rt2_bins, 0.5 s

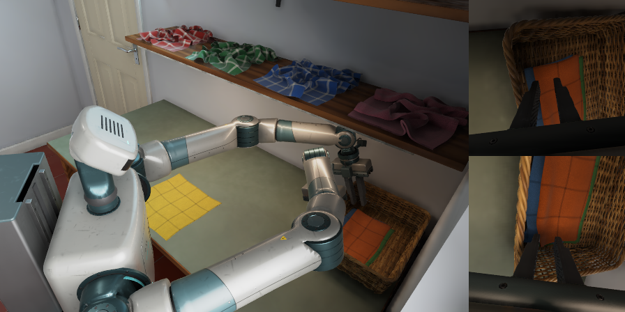R 696 65 860, 25 -34 -91, 52 -74 42, 26. L 859 180 861, 29 -31 -91, 52 -74 42, 26. Base. Camera 208 -545 1647, 20 79 -58, 98 -21 4

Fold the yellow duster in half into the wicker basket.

0 123 134 158 123 110 135 197 123 135 157 108 114 129 199 128 128 128
